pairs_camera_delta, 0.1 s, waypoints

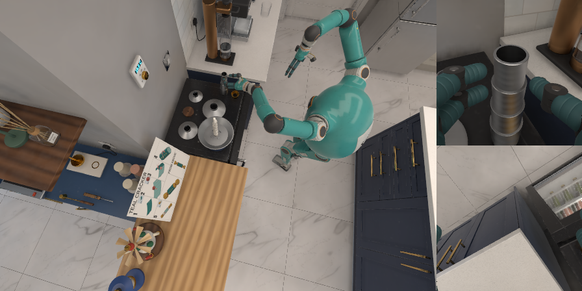R 469 -476 1189, 3 32 95, -69 69 -22, 126, tips 0 -75 146, 12 74 147, -12 74 147. L 63 -435 1272, -69 -50 52, 67 -71 22, 39, tips 0 28 145, 12 -29 146, -12 -28 146. Base. Camera 2135, -3 -32 -95

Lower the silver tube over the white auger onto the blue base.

R: position x=+0 y=+0 z=+0 | L: position x=-21 y=-16 z=+10 rotation rx=+0.0 ry=-0.1 rz=+0.0 grip=-7 thumb thumb_x=+0 thumb_y=-3 thumb_z=+1 index index_x=+0 index_y=+4 index_z=+0 middle middle_x=+0 middle_y=+4 middle_z=+1 | base forward=+0 left=+0 turn_left=+0.0
